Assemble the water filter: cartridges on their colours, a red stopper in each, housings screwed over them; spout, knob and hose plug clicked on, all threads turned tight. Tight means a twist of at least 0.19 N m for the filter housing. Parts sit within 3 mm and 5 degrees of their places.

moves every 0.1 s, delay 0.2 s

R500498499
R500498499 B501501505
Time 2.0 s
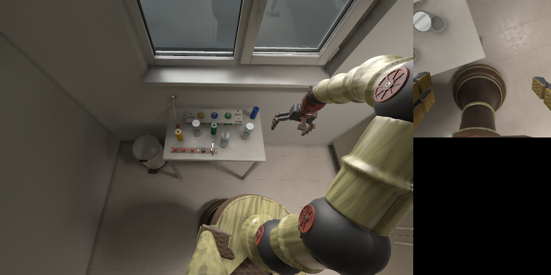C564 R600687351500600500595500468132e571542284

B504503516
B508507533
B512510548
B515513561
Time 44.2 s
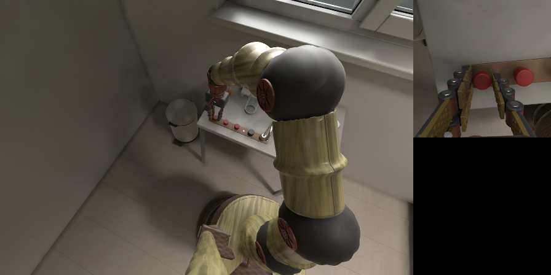C564 R512685370500600500588500452025e533547293

hold
R500494499501500500493
R500487499501500500504
R503474500
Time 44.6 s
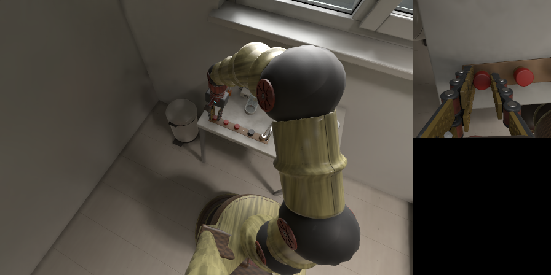C564 R512684370500600500588500452024e533546293

R507459503
R516449508
R527447516499500500500
R539451523
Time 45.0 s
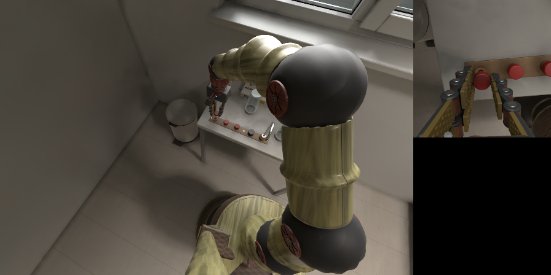C564 R514673371500600501588501452024e535543289

R546458528
R551465531
R554470532
R555475533
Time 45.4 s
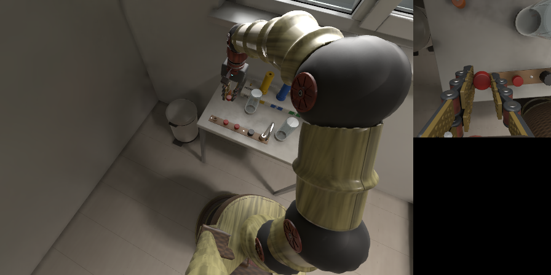C564 R532653383499600500588501452024e543539288

R556478533
R556480534
R557482534
R555485533
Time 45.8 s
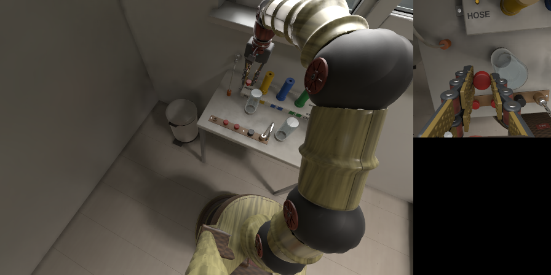C564 R552644395499600500588500452024e549542294

R551488530
R540494524
R526500515
R513503507
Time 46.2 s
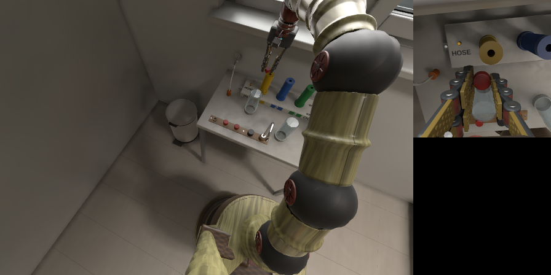C564 R573639408499600500588500452024e558549304

hold
R501499499
hold
hold
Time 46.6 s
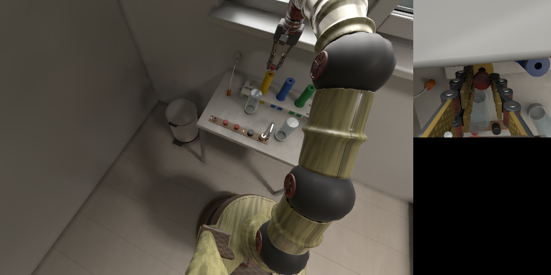C564 R578640411500600500588500452024e561552308

hold
R501505499
R501511499
R501516499
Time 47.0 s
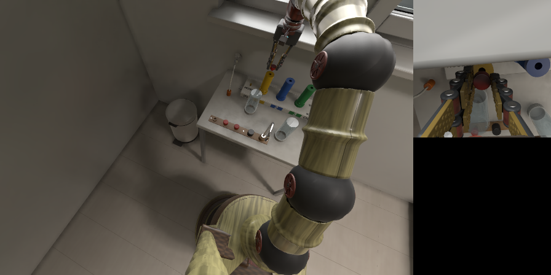C564 R578641411500600500588500452024e561552308

R500516499
R500514498
R500510498
R500504498
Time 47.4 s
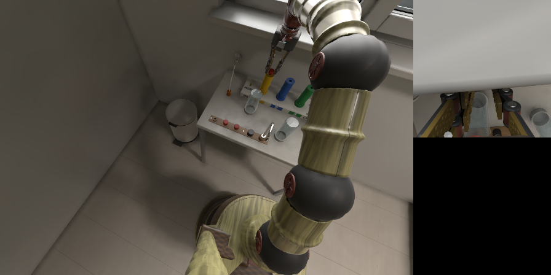C564 R578648411500600500588500452024e561554310

R501501499
hold
hold
R500500498500500500520
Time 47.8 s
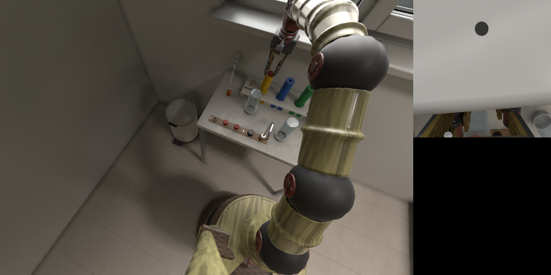C564 R578650412500600500588500452024e561555310

hold
hold
hold
hold
hold
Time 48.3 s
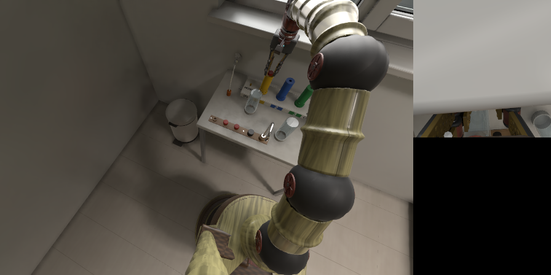C564 R578650411500600500588500452024e561555310

R501499499
hold
R500498498
R497495495
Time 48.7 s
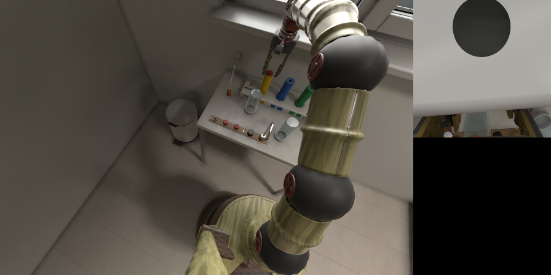C564 R578650412500600500588500452044e561555310

R493491492
R482488483
R471488473
R461491463
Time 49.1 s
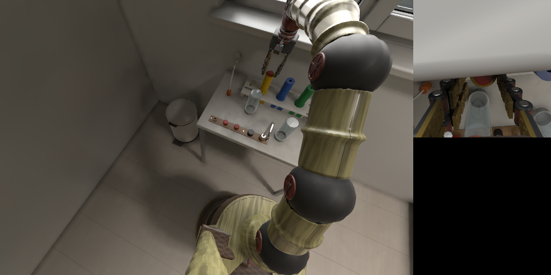C564 R574648408500600500588500452044e559551306

R456494459
R455498457
R455500457
R455503457
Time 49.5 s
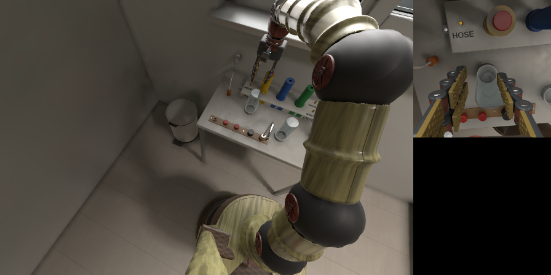C564 R560646395501600501588500452044e554544297

R454507459
R456515460
R459524462
R465536467
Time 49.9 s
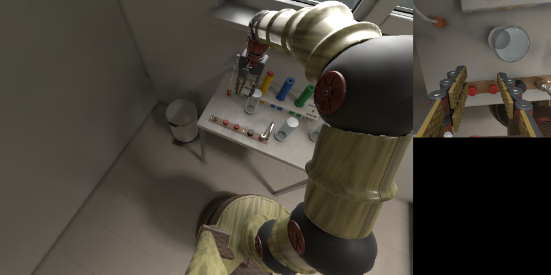C564 R541648379501600501588500452044e547537283

R472544473
R482547482
R490544489
R496532495
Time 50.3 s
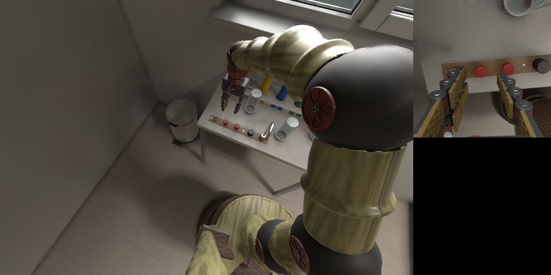C564 R526667366501600500588499452044e541538281

R499519498
R501507499
hold
hold
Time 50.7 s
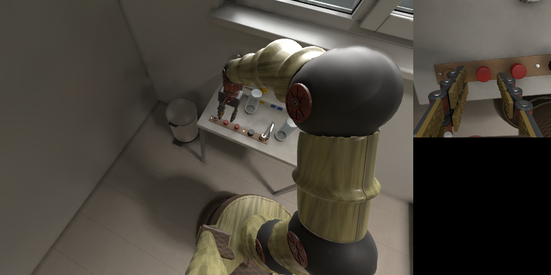C564 R525677365500600500588499452044e540540284

hold
R500505498
R500513497
R500517496
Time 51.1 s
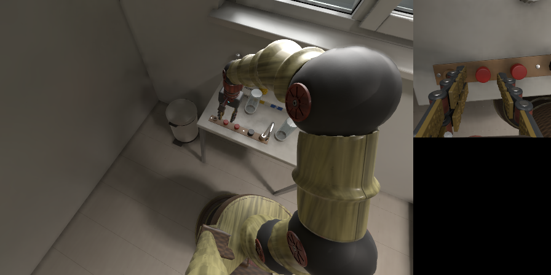C564 R525678365500600500588500452044e540541285

R500515498
R500509498
hold
hold
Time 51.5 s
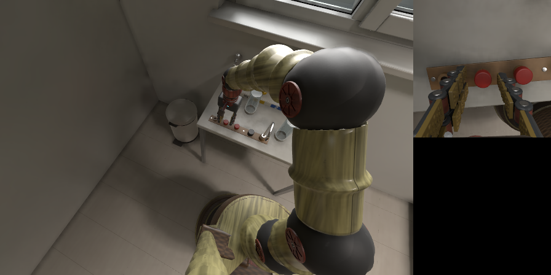C564 R525684364500600500588500452044e539543288

hold
R501498499500500500473
hold
hold
hold
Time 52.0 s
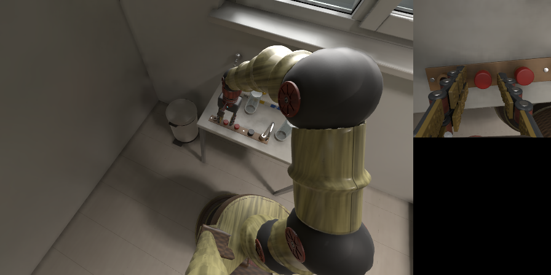C564 R525684364500600500588500452044e539543288

hold
hold
hold
hold
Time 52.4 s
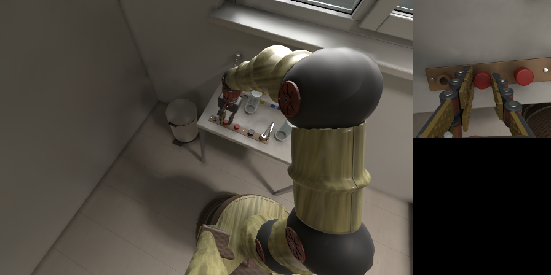C564 R525684364500600500588500452024e539543288

R500495499
R500488499
R502474500
R504460501
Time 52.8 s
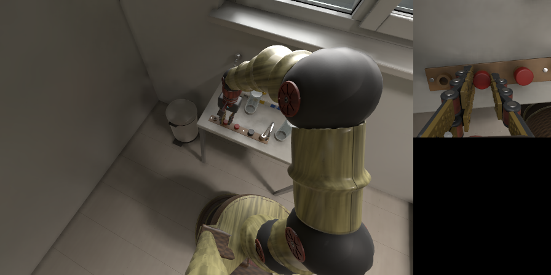C564 R525684364501600500588499452023e539543288

R512448504
R521443508
R532444514
R541450519
